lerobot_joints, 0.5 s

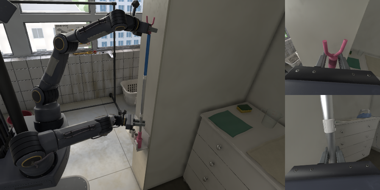R joints -22 107 32 52 22 -85 -54, 648 141 838, 97 -22 -9, -22 -98 0, 19. L joints -39 35 -5 38 -75 70 52, 648 154 1473, 84 46 -28, 48 -88 0, 34. Torso joints 540. Base. Camera 344 -795 1715, 24 80 -55, 97 -24 7
{"right_j1.pos": -21.7, "right_j2.pos": 106.6, "right_j3.pos": 32.0, "right_j4.pos": 51.9, "right_j5.pos": 21.8, "right_j6.pos": -84.5, "right_j7.pos": -54.5, "right_grip.pos": 18, "left_j1.pos": -38.5, "left_j2.pos": 35.3, "left_j3.pos": -4.6, "left_j4.pos": 38.0, "left_j5.pos": -74.7, "left_j6.pos": 70.5, "left_j7.pos": 52.5, "left_grip.pos": 31, "t1.pos": 540.1, "forward.pos": 0.0, "left.pos": 0.0, "turn_left.pos": 0.0}

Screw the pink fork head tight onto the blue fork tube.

{"right_j1.pos": -9.9, "right_j2.pos": 94.4, "right_j3.pos": 20.8, "right_j4.pos": 73.4, "right_j5.pos": -6.1, "right_j6.pos": -63.5, "right_j7.pos": -38.5, "right_grip.pos": 10, "left_j1.pos": -22.6, "left_j2.pos": 21.7, "left_j3.pos": 10.4, "left_j4.pos": 53.3, "left_j5.pos": -55.5, "left_j6.pos": 47.5, "left_j7.pos": 30.4, "left_grip.pos": 14, "t1.pos": 542.5, "forward.pos": 0.0, "left.pos": 0.2, "turn_left.pos": 0.0}
